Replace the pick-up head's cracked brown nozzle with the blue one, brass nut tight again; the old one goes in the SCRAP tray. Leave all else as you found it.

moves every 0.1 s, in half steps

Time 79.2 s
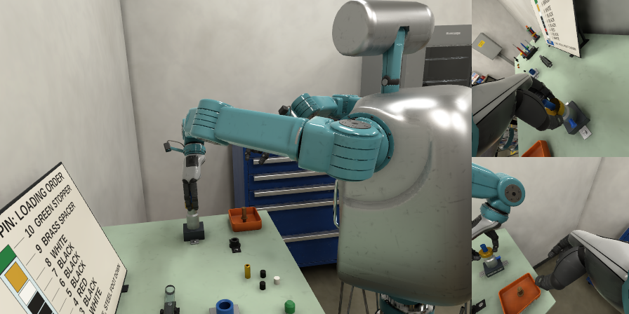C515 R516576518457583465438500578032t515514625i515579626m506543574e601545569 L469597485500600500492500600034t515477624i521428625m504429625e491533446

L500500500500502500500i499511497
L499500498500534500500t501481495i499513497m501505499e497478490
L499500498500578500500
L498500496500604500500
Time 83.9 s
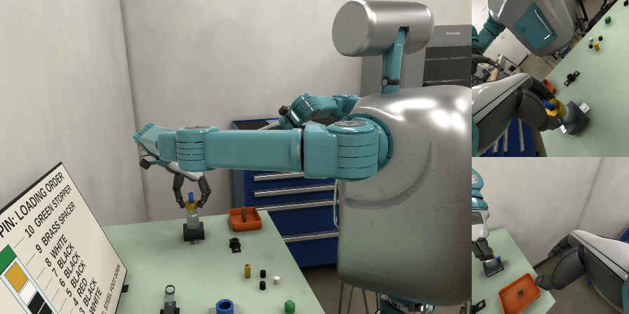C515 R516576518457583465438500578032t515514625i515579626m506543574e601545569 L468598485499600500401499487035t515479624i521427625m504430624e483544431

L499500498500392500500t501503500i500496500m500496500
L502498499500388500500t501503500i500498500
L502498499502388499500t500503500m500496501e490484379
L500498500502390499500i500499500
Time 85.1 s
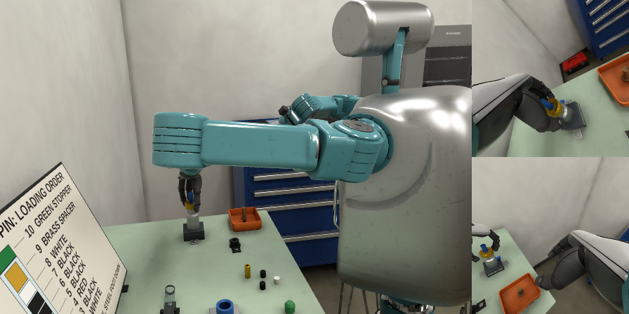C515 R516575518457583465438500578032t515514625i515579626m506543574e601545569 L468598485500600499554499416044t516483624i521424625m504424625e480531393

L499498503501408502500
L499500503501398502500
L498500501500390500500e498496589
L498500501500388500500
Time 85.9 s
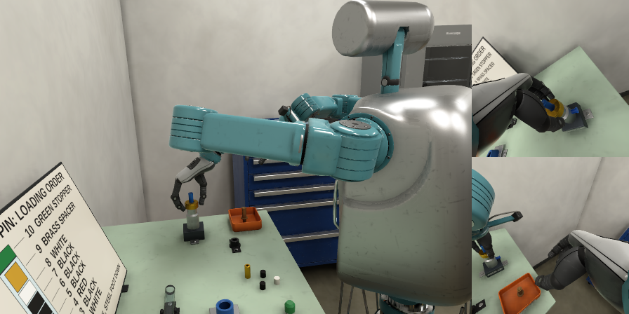C515 R516576518457583466438500578032t515514625i515579626m506543574e601545569 L468598485500600501590500544044t516483624i521424625m504424625e481533426

L502502499497388499500e537476585
L501498502500390500500e538478579
L501498502500390500500e536494567
L500498500500390500500
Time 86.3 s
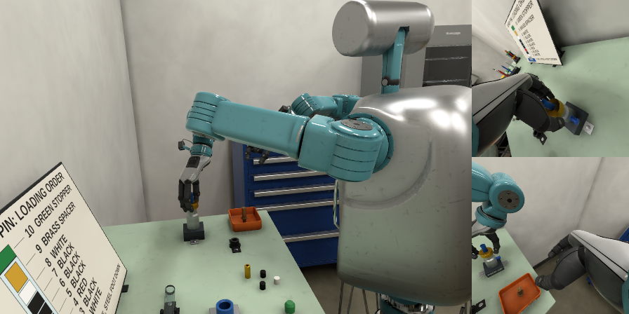C515 R516575518457583466438500578032t515514625i515579626m506543574e601545569 L468598485500600500519500598044t516483624i521424625m504424625e489529443

L501498502500418500500
L500502500500462500500
hold
hold
Lt499496500i500503500m500504500
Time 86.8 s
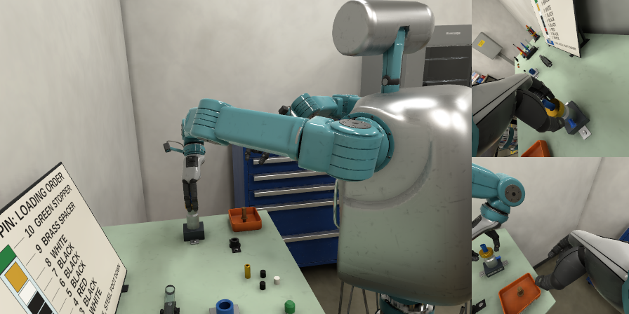C515 R516576518457583465438500578032t515514625i515579626m506543574e601545569 L468598485500600500492500600044t516483624i521424625m504424625e491533447

Lt499490500i500509500m500509500
Lt500497500i500501500m500501500
Lt501491498i500505499m500502499
Lt501485496i499508498m500503498
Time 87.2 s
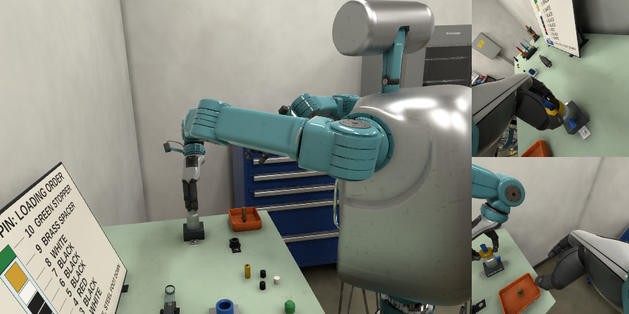C515 R516576518457583465438500578032t515514625i515579626m506543574e601545569 L468598485500600500492500600035t515478624i521428625m504428625e491533447

Lt502480495i499512497m500506498
L499500498500510500500
L499500498500550500500i500512497m500504499e494474483
L499500498500590500500t502482495
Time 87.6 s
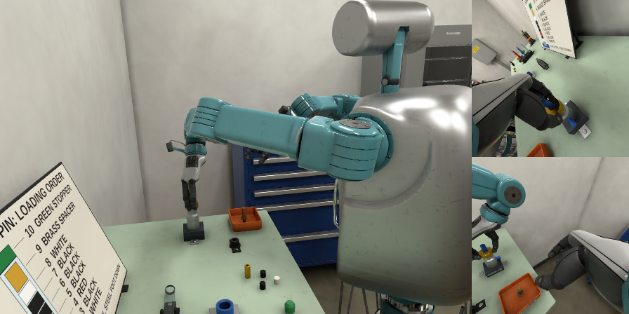C515 R516576518457583465438500578032t515514625i515579626m506543574e601545569 L468598486500600500507500600030t515475624i521429625m504431624e490531445

L499500498500610500500
L499500498500614500500e482456447
L497500499500614500500
L497500499500612500500
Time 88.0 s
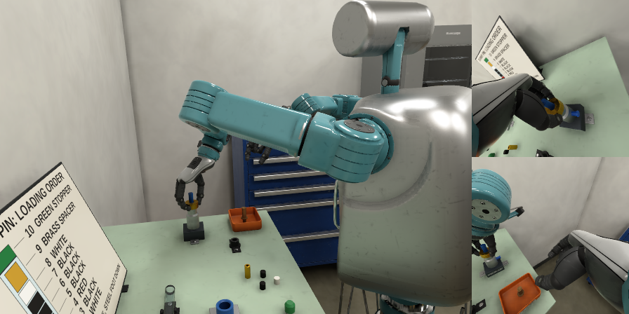C515 R516575518457583465438500578032t515514625i515579626m506543574e601545569 L468598485500600500578500563030t515475624i521429625m504431624e486523434

L498500501500612500500e480472416
L498500501500614500500
L498500501502614499500e476512396
L499500503502614499500
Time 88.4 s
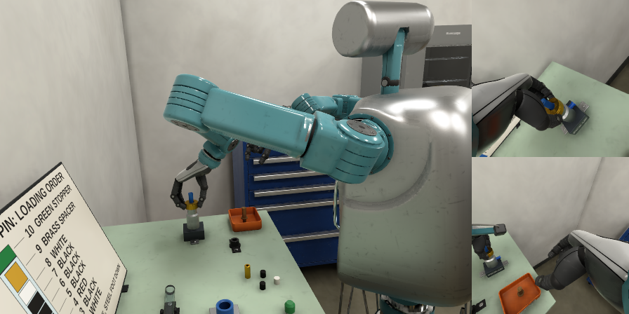C515 R516575518457583465438500578032t515514625i515579626m506543574e601545569 L468598485500600499600500495030t515475624i521429625m504431624e482520415

L501500502502612499500e486532395
L501500502500610500500
L501500502499596498500
L501500502501582497500
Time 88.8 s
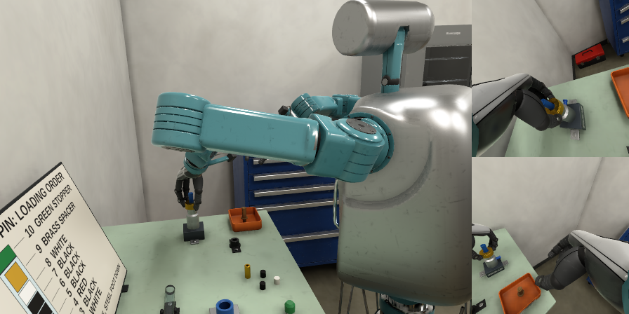C515 R516576518457583465438500578032t515514625i515579626m506543574e601545569 L468598485500600499566500425030t515475624i521429625m503431624e481525397

L501500502502574499500
L501500502500570500500e497520490
L502500504500568500500e494542492
L502500504500568500500
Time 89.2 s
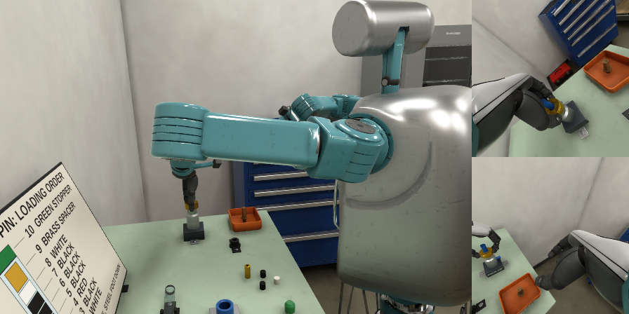C515 R516576518457583466438500578032t515514625i515579626m506543574e601545569 L468598485500600499513499401030t514475624i521430625m503431624e480530393

L501500502500572500500
L503500501500582500500
L504500503500590500500
L504500503499600498500
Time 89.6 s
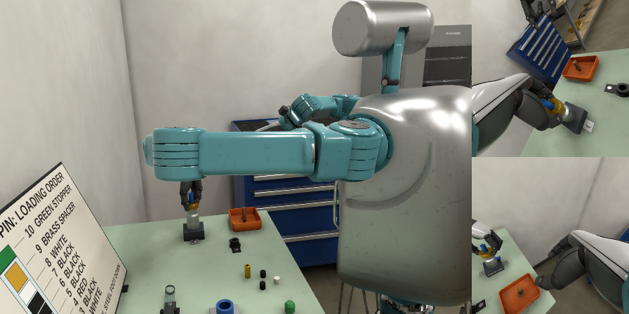C515 R516575518457583466438500578032t515514625i515579626m506543574e601545569 L468598485499600500457500410030t515475624i521430625m504431624e478539399

L503500501499608498500e500522601
L504500500500614500500
L504500500498616501500
L504500500496616502500e533504638
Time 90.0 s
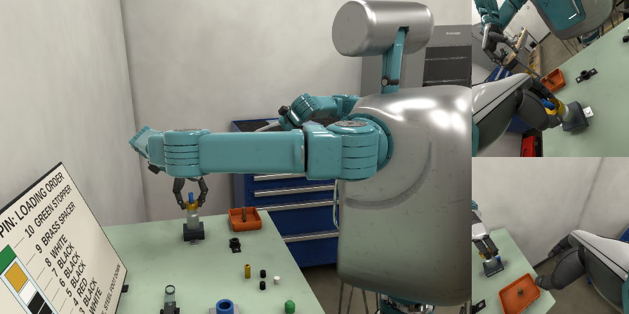C515 R516576518457584466438500578032t515514625i515579626m506543574e601545569 L468598485500600501405500469030t515475624i521430625m504431624e480543422

L504500500496608502500
L504498498496568500500
L504498498496526500500
hold
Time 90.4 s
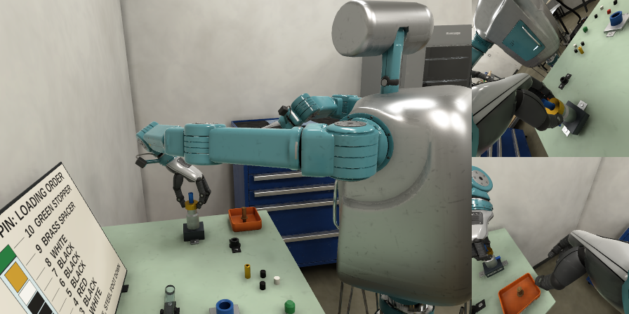C515 R516576518457583465438500578032t515514625i515579626m506543574e601545569 L468598486501600501402501519030t516476624i521430625m504432624e486543439

L503498496498502501500
hold
hold
L500500500500500500500t500481495m501503499
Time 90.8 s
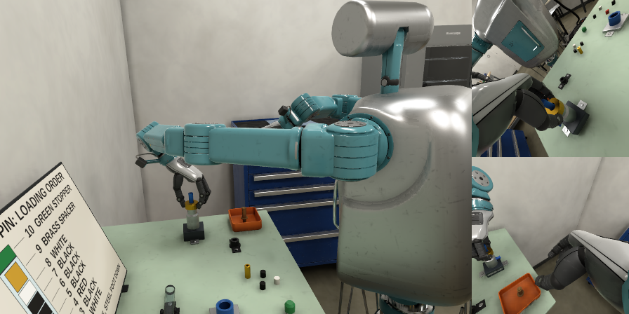C515 R516576518457583465438500578032t515514625i515579626m506543574e601545569 L468598486501600501402500519030t516476624i521430625m504432624e486543439

hold
hold
hold
L502498499496498502500t500484496i499510498
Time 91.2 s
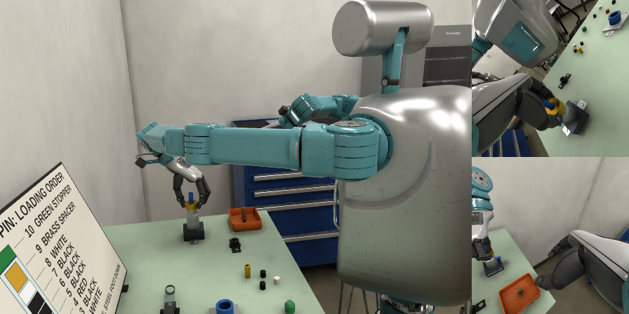C515 R516576518457583465438500578032t515514625i515579626m506543574e601545569 L468598486501600502402500519030t516475624i522430625m504432624e486543439

L503498496496496502500t500494499i500504500m500501500
L503500496498486501500t501500500i500499500m500499500
L502500499498472501500t501501500
L501500497498440501500t501501500i500498500m500498500
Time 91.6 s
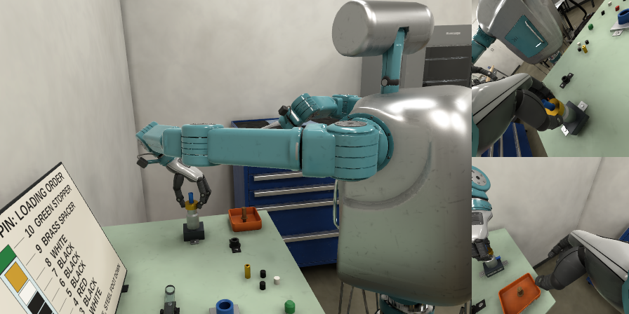C515 R516576518457583465438500578032t515514625i515579626m506543574e601545569 L468598486500600500400500509033t515478624i522429625m504431624e484543436

L499500498500408500500t501501500i500497500m500497500e466496394
L500500496502390499500t501502500i500496500m500496500
L501498497502388499500e479488371
L500498500502388499500i500499500
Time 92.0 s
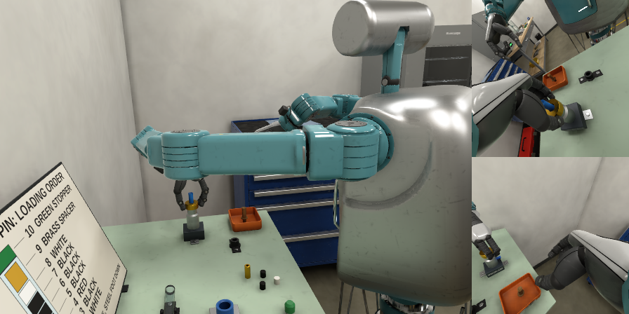C515 R516576518457583465438500578032t515514625i515579626m506543574e601545569 L468598485499600499420499441039t515480624i522425625m504427624e478542412

L500500500502390499500t500502500m500498500e500474399
L500498500502398499500i500499500m500498501
L501498497502410499500m500498501e508460444
L500500500502418499500t500501500
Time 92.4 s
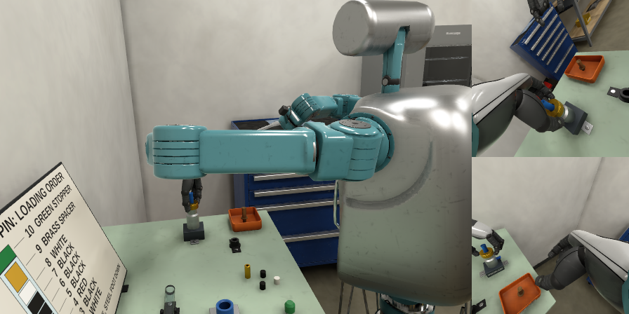C515 R516576518457583465438500578032t515514625i515579626m506543574e601545569 L468598485499600498481498402042t515482624i522424625m504425625e479535395

L500500500502424499500m500499500
L502498499502430499500
L504500498502430499500e502502495
L501500502500422500500
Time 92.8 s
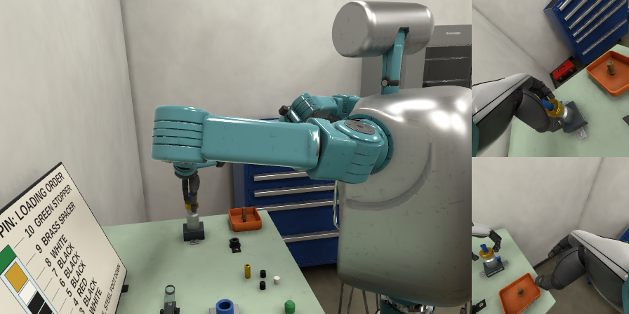C515 R516575518457583465438500578032t515514625i515579626m506543574e601545569 L469598485500600499533499405043t515482624i522424625m504424625e480530393

L496500502501414502500
L497498504501406502500
L499498503501396502500
L500500500501390502500e498496589
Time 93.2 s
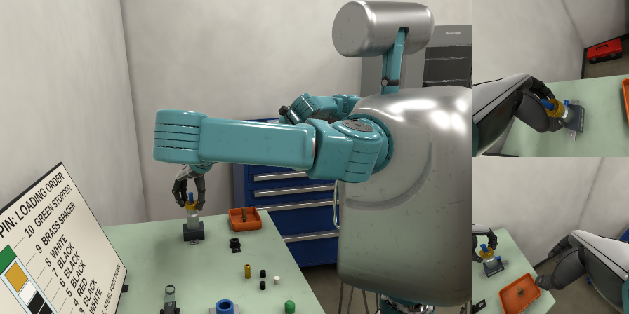C515 R516576518457583466438500578032t515514625i515579626m506543574e601545569 L468598485501600500585499447043t515482624i522424625m504424625e479531401

L500500500500388500500
L500500500498388501500e511498605
L500500500497388499500
L501500502498388501500e521512593
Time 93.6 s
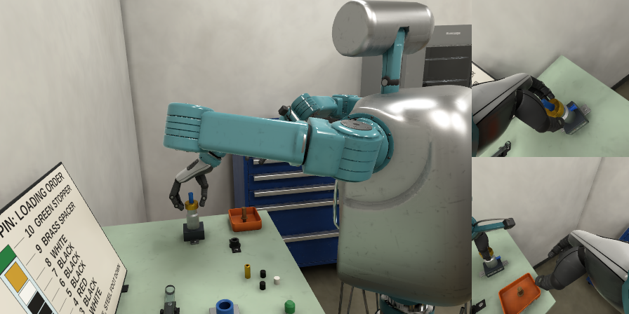C515 R516576518457583466438500578032t515514625i515579626m506543574e601545569 L468598485500600501597500525043t515482624i522424625m504424625e481531421

L502502499497388499500e530494593
L502502499497388499500e537480589
L501498502498390501500e538484579
L501498502498390501500e536498567
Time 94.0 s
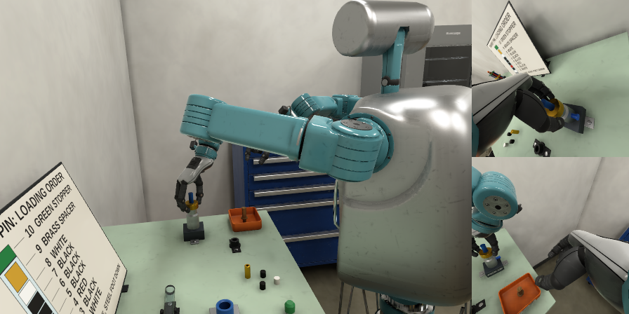C515 R516576518457583466438500578032t515514625i515579626m506543574e601545569 L468598485500600500548500588043t515482624i522424625m504424625e487530439

L500498500500390500500
L500500500500418500500e517522534
L500502500500462500500
hold
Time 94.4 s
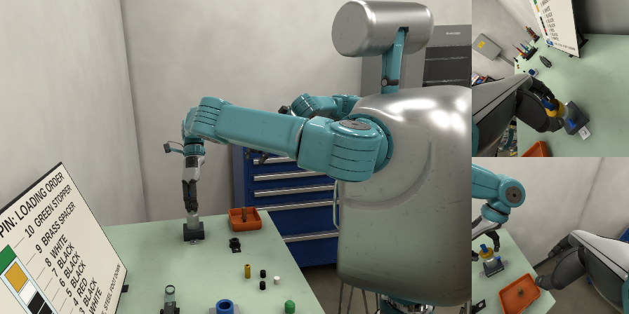C515 R516575518457583466438500578032t515514625i515579626m506543574e601545569 L468598485500600500492500600043t515482624i522424625m504424625e491533447

hold
hold
Lt500494500i500505500m500506500
Lt500489500i500511500m500511500
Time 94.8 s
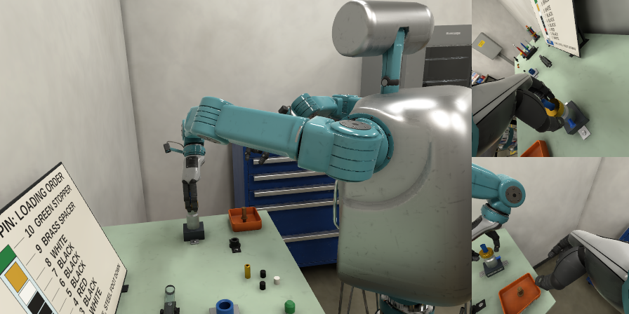C515 R516576518457583465438500578032t515514625i515579626m506543574e601545569 L468598485500600500492500600039t515480624i522426625m504427625e491533447

Lt500495500i499502500m500501500
Lt501485497i499508499m500503499
Lt502473491i499515495m500505497
Lt503467488i499521494m500510497
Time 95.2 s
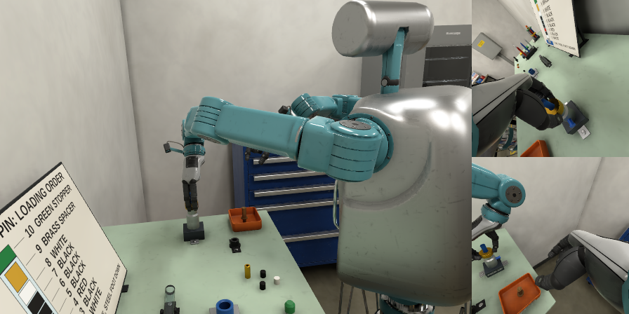C515 R516576518457583465438500578032t515514625i515579626m506543574e601545569 L468598486500600500492500600030t515475624i521429625m504430624e491533447

L501500497500528500500m500508497
L501498497500570500500t503467488i499523493m500510497
L501498497500598500500
L499500498500608500500
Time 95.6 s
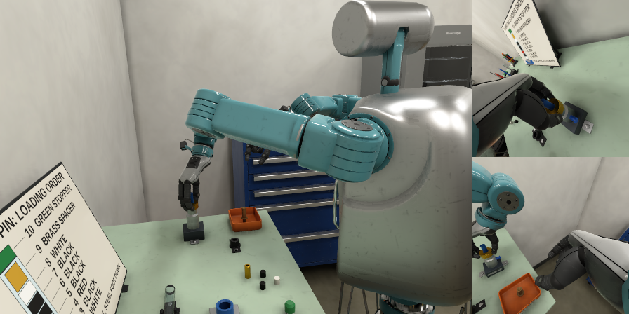C515 R516576518457583465438500578032t515514625i515579626m506543574e601545569 L468598486500600500533500594029t515475624i521430625m503431624e489528443

L499500498500610500500e483454446
L499500498500608500500
L499500498500608500500
L499500498500608500500
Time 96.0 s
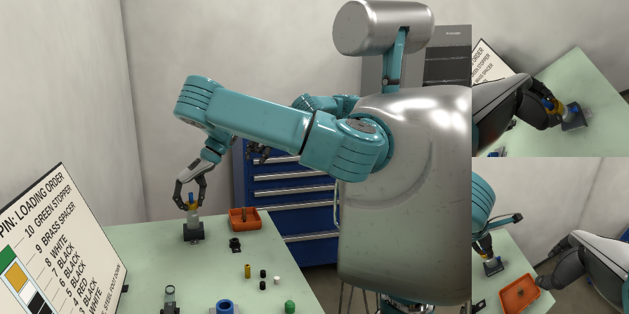C515 R516576518457583465438500578032t515514625i515579626m506543574e601545569 L468598485500600500594500533029t515475624i521430625m503431624e485520430

L500500500500608500500
L500500500500608500500e477510397
L500500500500608500500
L500500500500608500500e486530395
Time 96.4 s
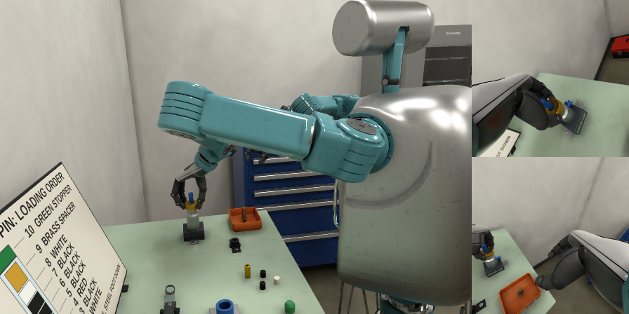C515 R516575518457583465438500578032t515514625i515579626m506543574e601545569 L468598485500600500590500456029t515475624i521430625m503431624e481521410

L500500500500602500500
L500500500499594498500
L500500500499586498500
L500500500502576499500
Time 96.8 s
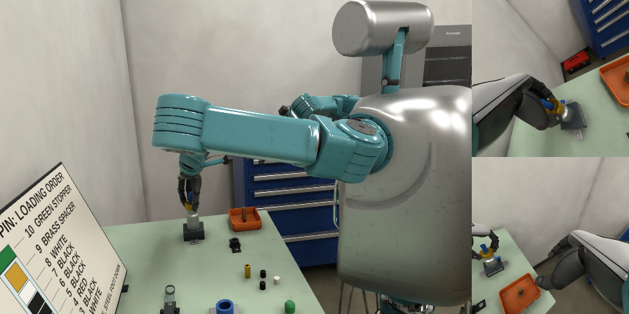C515 R516575518457583465438500578032t515514625i515579626m506543574e601545569 L468598485500600499543499410029t514475624i521430625m503431624e481525395

L500500500502570499500
L499500503500566500500e495536494
L499500503500568500500
L500500500500572500500
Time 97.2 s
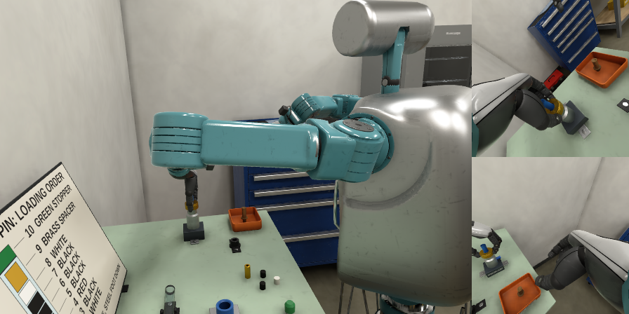C515 R516575518457583466438500578032t515514625i515579626m506543574e601545569 L468598485500600499502499400029t514475624i521430625m503432624e480531393

L501500502500578500500
L501500502500588500500t504468488i499521494m501508498
L501500502500600500500
L501500502500608500500e498524598
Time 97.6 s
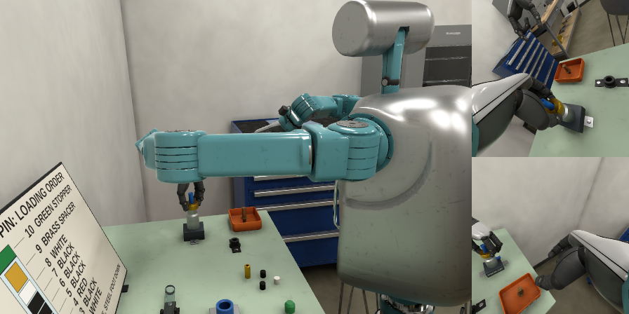C515 R516576518457584466438500578032t515514625i515579626m506543574e601545569 L468598485500600500435500424029t515475624i522430625m504431625e478540403

L504500503500610500500t503470489i498520493
L504500503498600501500t503471489m501508497
L504500500498588501500t502472490i499519494
L504500500498576501500t501470489i500520494e524500591
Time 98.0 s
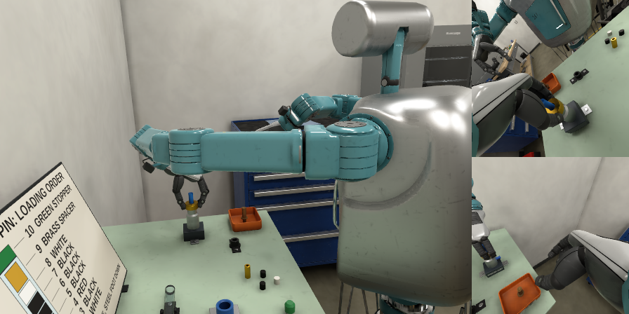C515 R516576518457583466438500578032t515514625i515579626m506543574e601545569 L468598485500600502402500482029t517475624i521430625m504432625e480543424

L504500500496566502500t500468487i500522493
L504500498496554502500t499467487
L504500498496544500500
L503498496496528500500
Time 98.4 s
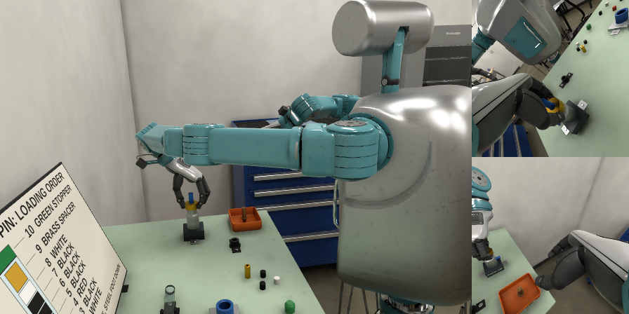C515 R516576518457583465438500578032t515514625i515579626m506543574e601545569 L468598486501600501401500516029t521475624i521430625m504433624e485543438

Lt495467487
hold
hold
L502500499500500500500
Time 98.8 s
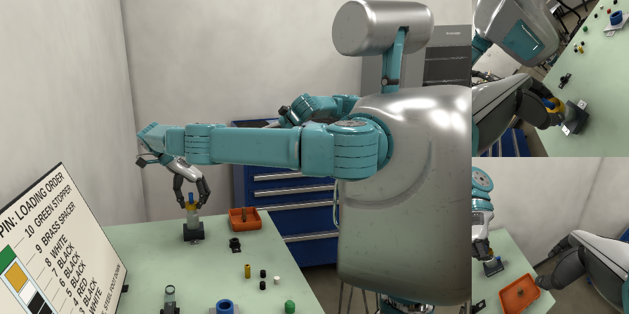C515 R516576518457583465438500578032t515514625i515579626m506543574e601545569 L468598486500600501402500518029t521475624i521430625m504433624e486543439

Lt493467487
hold
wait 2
L501498497
L500500500500500500500
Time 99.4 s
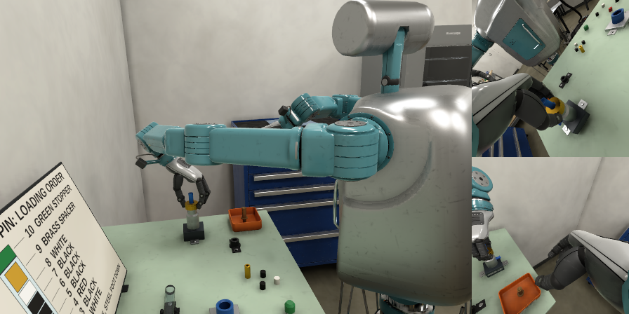C515 R516576518457583465438500578032t515514625i515579626m506543574e601545569 L468598486501600502401501517028t515474624i521429625m504433624e486544439

hold
hold
hold
L503500496496504502500t498480494i499515496m500504499
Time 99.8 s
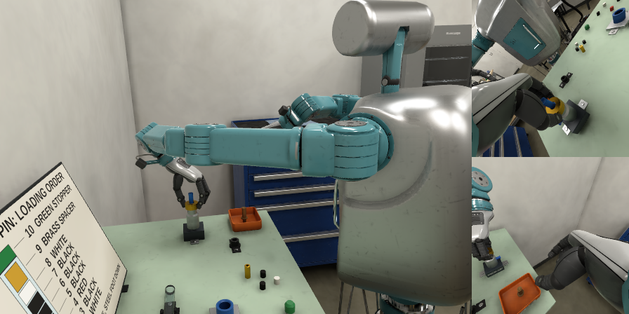C515 R516576518457583465438500578032t515514625i515579626m506543574e601545569 L468598486501600502401501516028t515474624i521429625m504433624e486544439

L504500494t500497500i500503500m500501500
L504500494496500502500t500501500i500499500m500499500
L502494495498492501500i501498500m500498500
L501472497500482500500t500500499i500497500m500497500
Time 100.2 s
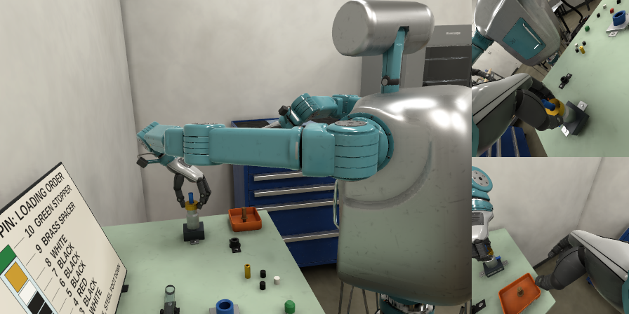C515 R516576518457583465438500578032t515514625i515579626m506543574e601545569 L468598486500600500401500516032t515478625i521429625m504432625e485543437

L499444498500476500500t501500499i500496500m500497500
L502420499500470500500t501507499i500493500m500493500
L503414496500470500500t501512500i500488500m500487500
L515428486505478506500t500516501i500484500m500483501e482456430
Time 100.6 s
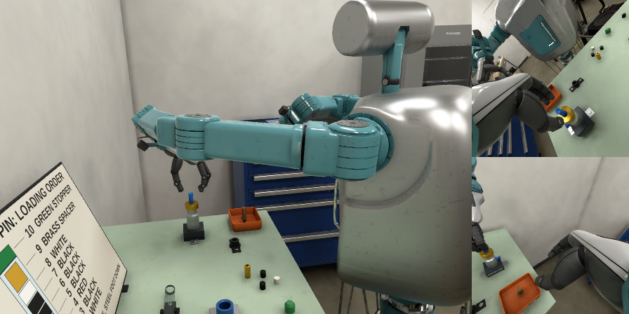C515 R516575518457583465438500578032t515514625i515579626m506543574e601545569 L468583485499600500400499495046t515483624i521421625m504424625e482537430

L530446471514490515500t500515501i500485500m500484501e478458399
L545464457520498521500i500492500e482470381
L552476449523504524500i500498500e492480378
L556482447523506524500e501490383
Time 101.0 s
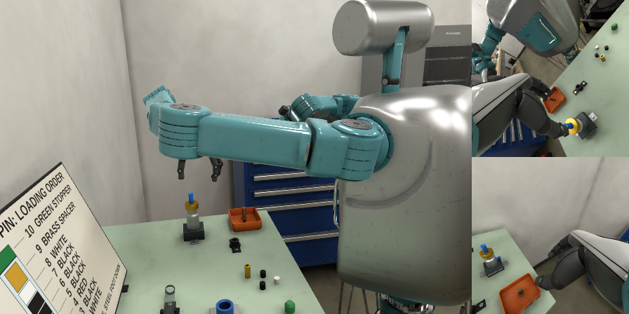C515 R516575518457583465438500578032t515514625i515579626m506543574e601544569 L476574478484598513402486490075t515498625i521408626m504409626e479529407

L556484447523506524500
L555484449524506526500
L555484449523506527500
L549486455520506521500
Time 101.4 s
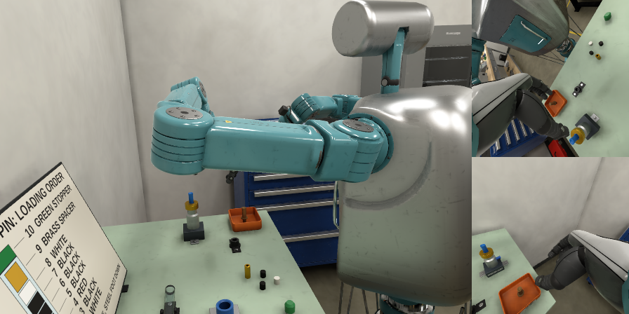C515 R516575518457583465438500578032t515514625i515579626m506543574e601545569 L487570468466589530406468490075t515498625i521408626m504408626e482529385

L537490463515504517500
L521496480509502509500
L508498494
hold
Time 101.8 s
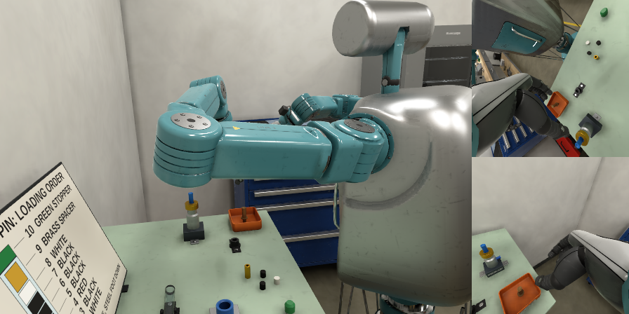C515 R516575518457583465438500578032t515514625i515579626m506543574e601545569 L493569463460584537409461489075t515498625i521408626m504408626e485530377

hold
hold
hold
hold
